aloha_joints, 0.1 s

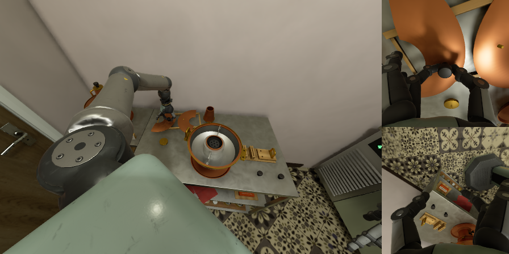R joints 118 53 -128 106 -71 11 -31, 508 -335 216, 0 0 -100, -99 16 0, 66, tips 0 -42 145, 23 103 129, 0 41 147, -23 102 130. L joints 87 60 -127 54 -55 20 -154, 497 636 42, 0 1 -100, 42 -91 -1, 16, tips 0 18 144, 23 -87 141, 0 -15 145, -23 -89 140. Torso joints 805. Base. Head 43 49. Camera 114 55 729, 48 45 -75, 68 -73 0
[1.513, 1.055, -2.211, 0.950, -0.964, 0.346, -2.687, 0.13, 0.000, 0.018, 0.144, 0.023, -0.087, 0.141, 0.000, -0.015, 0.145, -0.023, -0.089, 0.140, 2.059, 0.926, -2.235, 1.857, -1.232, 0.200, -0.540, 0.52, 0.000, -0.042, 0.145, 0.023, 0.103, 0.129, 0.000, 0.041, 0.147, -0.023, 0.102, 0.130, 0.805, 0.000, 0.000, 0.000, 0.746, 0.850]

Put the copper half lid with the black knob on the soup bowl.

[1.617, 1.110, -2.196, 1.084, -1.049, 0.267, -2.662, 0.01, 0.000, 0.002, 0.137, 0.023, -0.080, 0.145, 0.000, 0.008, 0.134, -0.023, -0.085, 0.142, 2.060, 0.929, -2.235, 1.859, -1.232, 0.198, -0.541, 0.53, 0.000, -0.043, 0.145, 0.023, 0.102, 0.129, 0.000, 0.043, 0.147, -0.023, 0.102, 0.130, 0.805, 0.000, 0.000, 0.000, 0.745, 0.850]
